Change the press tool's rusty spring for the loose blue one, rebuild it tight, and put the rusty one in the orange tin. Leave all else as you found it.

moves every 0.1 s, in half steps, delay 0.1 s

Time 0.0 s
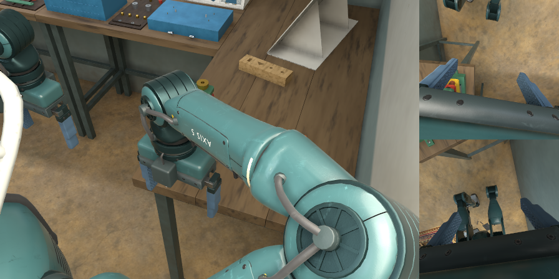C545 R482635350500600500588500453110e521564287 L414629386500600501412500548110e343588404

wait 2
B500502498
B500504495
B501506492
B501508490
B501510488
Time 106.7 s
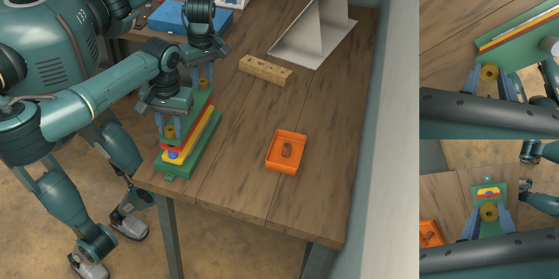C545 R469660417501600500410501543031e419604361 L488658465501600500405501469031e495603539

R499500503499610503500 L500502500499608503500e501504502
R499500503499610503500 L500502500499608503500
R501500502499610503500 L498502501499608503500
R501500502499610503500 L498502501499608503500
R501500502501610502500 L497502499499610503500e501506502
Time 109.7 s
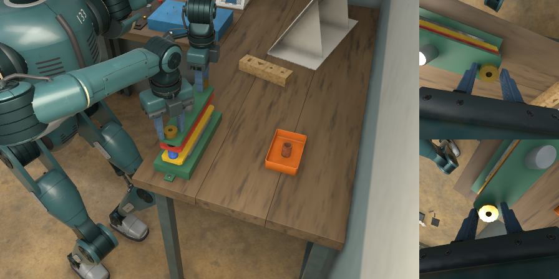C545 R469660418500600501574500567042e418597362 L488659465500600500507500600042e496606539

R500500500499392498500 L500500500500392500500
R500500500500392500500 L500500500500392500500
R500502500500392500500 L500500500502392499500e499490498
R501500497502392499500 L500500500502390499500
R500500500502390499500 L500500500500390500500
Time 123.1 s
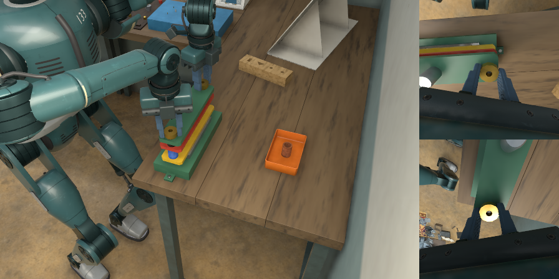C545 R469661417501600500600499495031e417593363 L488659465500600500576500565031e496608539

R501500502499566503500 L498502501499566503500
hold
hold
hold
R502500503501500502511 L498502501501500502511
hold
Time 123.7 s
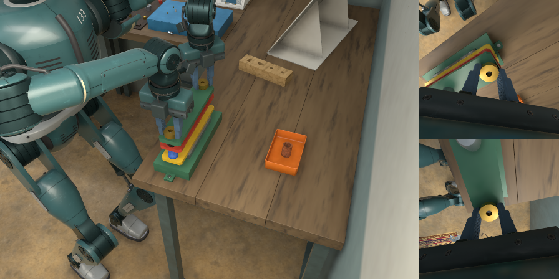C545 R469661417501600500594500466031e417592364 L488659465501600500591499541031e496608539

hold
hold
hold
hold
hold
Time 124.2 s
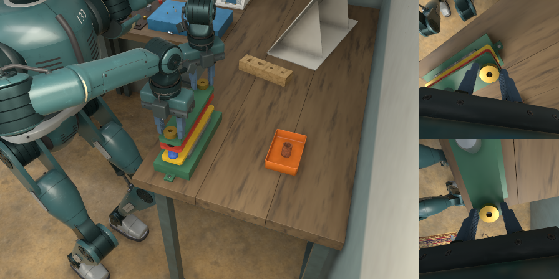C545 R470661418500600500594500466042e417592364 L488659465500600500592500540042e496608539

hold
R499500498500476500500 L500500500500476500500
R499500498500434500500 L500500500500434500500
R500500500500404500500 L502500499500404500500e498494501
R500500500502394499500 L502500499500394500500
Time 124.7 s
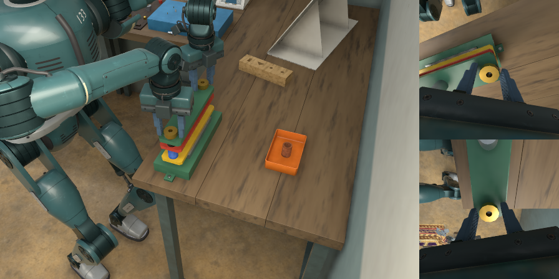C545 R469661417499600500600501505042e418594363 L488659465500600500569500573042e496608539

R500500500501392497500 L500500500502392499500
R500502500501392497500e501512495 L499498498502390499500e498490501
R500500500500392500500 L500498500502392499500
R497500499500390500500 L500500500500392500500
R500500500502390499500 L500502500500392500500
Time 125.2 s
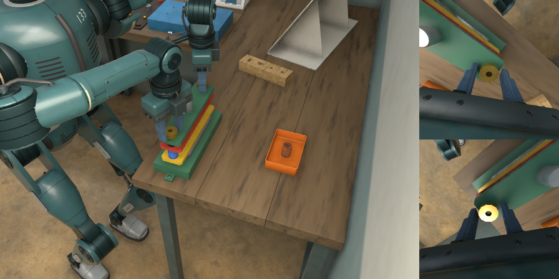C545 R469661418499600500551500586042e418599362 L488659465500600500478500597042e496606539

R500500500502392499500 L500500500500390500500e497490502
R500500500502392499500 L500500500502392499500
R500502500502392499500 L500500500502392499500
R500500500502392499500e501510497 L500500500502392499500
R500500500502392499500 L500500500500390500500
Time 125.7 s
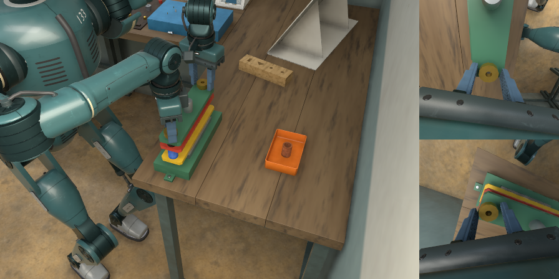C545 R469661417499600501457499590042e419603361 L488659465500600500407500536042e495605539

R500500500501390497500 L500500500500392500500
R500502500501390497500 L500500500500392500500e497490502
R500502500500392500500 L500500500502392499500
R500500500500392500500 L500500500502392499500
R500500500502392499500e499502498 L500500500502392499500
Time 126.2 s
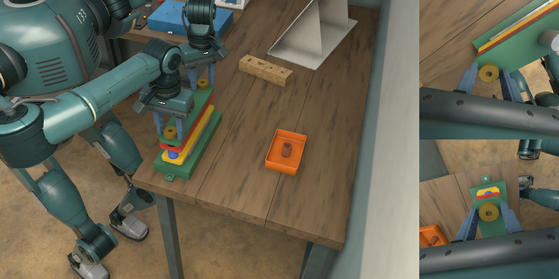C545 R469661417500600500401500514042e419606361 L488659465500600500418500442042e495603539

R500500500502392499500 L500500500500392500500
R500500500502392499500 L500500500500390500500e497492499
R500500500500392500500 L500500500500390500500
R500500500500392500500 L500498500502392499500
R500498500502390499500 L500498500503392501500e499490498
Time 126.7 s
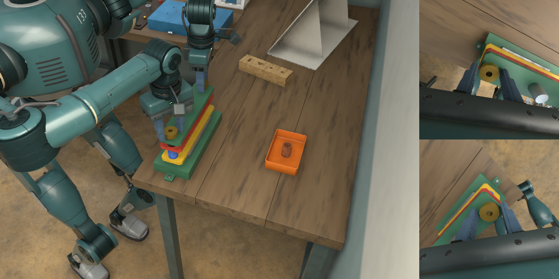C545 R469661417500600500433500426042e420608361 L488659465500600500503500400042e495602539

R500500500502414499500 L500500500501416502500
R500500500500456500500 L500500500500456500500
R500500500
hold
R499500498500502500480 L500500500500502500480
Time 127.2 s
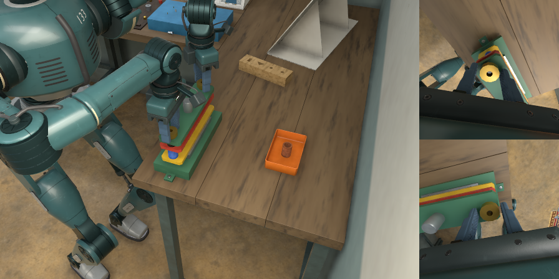C545 R469661417499600500467500406042e420609360 L488659465500600500541500409042e494601539

R500500500
hold
hold
hold
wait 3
R501500502500544500500 L500502500500540500500
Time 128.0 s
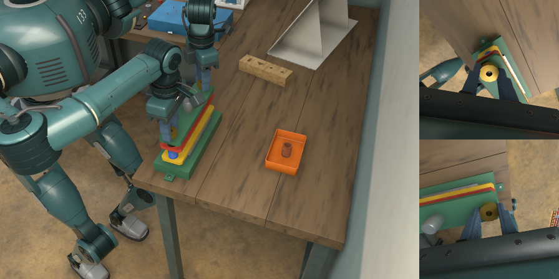C545 R469661417499600500466500406031e420609360 L488659465500600500541500409031e494601539

R501500502500590500500 L500502500500580500500
R501500502498612501500 L500502500500598500500e502502499
R501500502498612501500 L500502500498600501500
R500500500498612501500 L500502500498600501500
R500500500498612501500 L500502500498600501500
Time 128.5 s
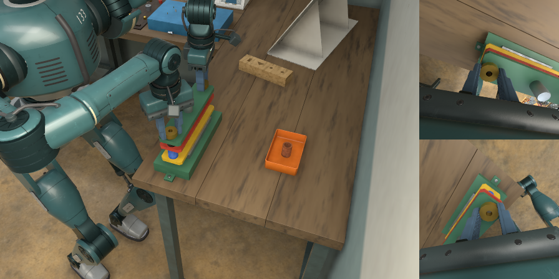C545 R469661417500600501405501468031e419608360 L488659465500600500461500408031e495602539

R500500500498614504500 L500502500498600501500e500502500
R500500500498612504500 L500502500498600501500
R500500500498612504500 L500502500498600501500
R500500500499612503500 L500502500499598503500
R500500500499612503500 L500502500499598503500
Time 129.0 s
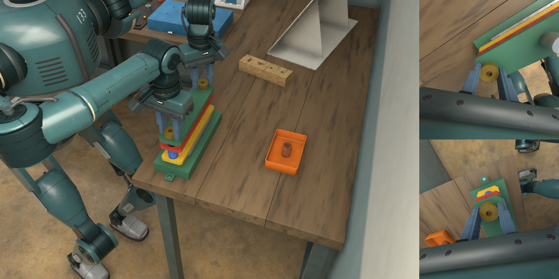C545 R469661417501600500423500564031e419605360 L488659465501600501404501473031e495603539

R498500501499612503500e499480505 L500502500498600504500e499504503
R499500503499612503500 L500502500498600504500
R499500503499612503500 L497502499499600503500
R499500503499612503500 L497502499499600503500
R499500503499612503500 L497502499499600503500
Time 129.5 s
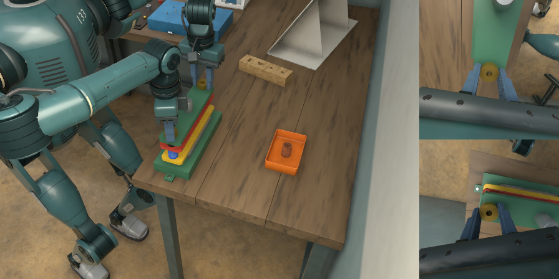C545 R469661417500600500513500599031e418600361 L488659465501600500419501559031e495605539

R499500503499612503500 L497502499499600503500e500500500
R499500503499612503500 L497502499499600503500
R499500503499612503500 L497502499499600503500
R499500503499610503500 L497502499499598503500
R499500503499598503500 L497502499499590503500
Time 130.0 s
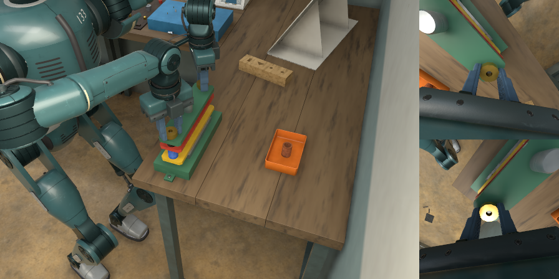C545 R469661417500600500591500542031e418596362 L488659465501600500495500600031e496606539

R500500504499584503500 L497502499499582503500
R500500504499568503500 L497502499499568503500e500500500
R500500504501556502500 L498502501499556503500
R500500504501544502500 L498502501499544503500
R500500504501534502500 L498502501501536502500
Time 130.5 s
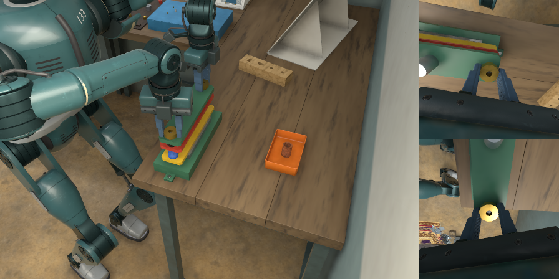C545 R469661417500600500599500486031e417593363 L488659465500600500549500587031e496607539

R500500504501528502500 L498502501500530500500
R502500503501524502500 L498502501500524500500
L498502501500516500500
hold
hold
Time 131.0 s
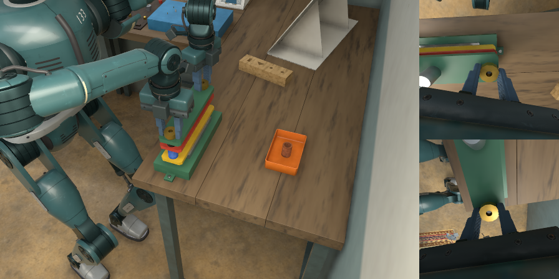C545 R469661417500600500596500472031e417592364 L488659465500600500560500580031e496608539

R502500503500504500515 L498500501500506500515
hold
L500500500
hold
R497498499
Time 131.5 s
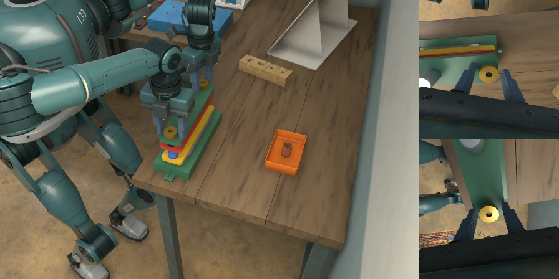C545 R470661417500600500595500470046e418592364 L488659465500600500562500578046e496608539

R498490501 L502490499
R497476499 L500478500
R491456493 L498456508
R482440485502498499534 L496440521500500500534
R463432473 L492430545
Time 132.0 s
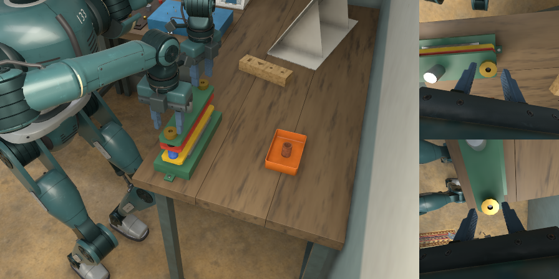C545 R468653416500600500596500471048e414589363 L488651467500600500563500578052e495605541

R448432459 L488430565
R436436452 L483434577
R435442450 L483442577501500502500
R449458461 L487456561
R466474474 L491472540
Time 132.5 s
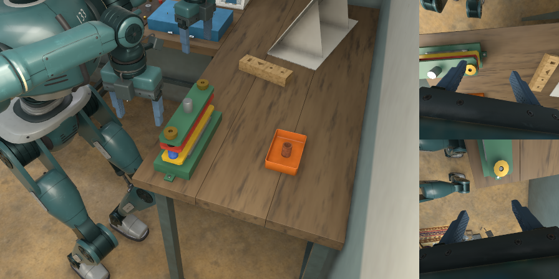C545 R453637405501600500596499471080e398583353 L484635485500600499562500578080e486606555

R483488487 L498488520
L500498507
hold
hold
hold
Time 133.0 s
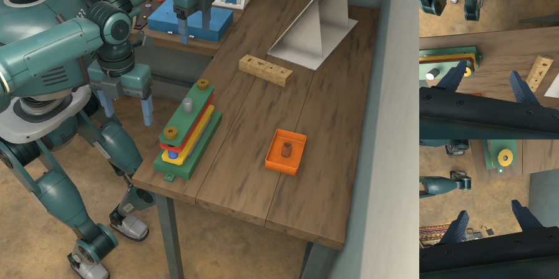C545 R451636403500600500596500471080e395582352 L483634487500600500563500578080e485606557

hold
hold
hold
hold
hold
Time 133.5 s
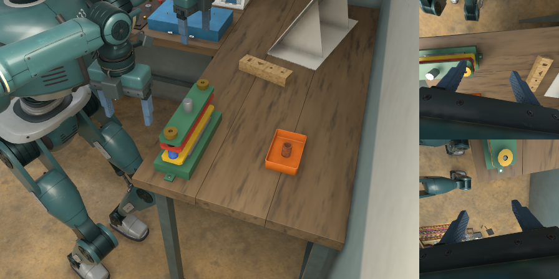C545 R451636403500600500596500471080e395583352 L483634487500600500563500578080e485606557

done
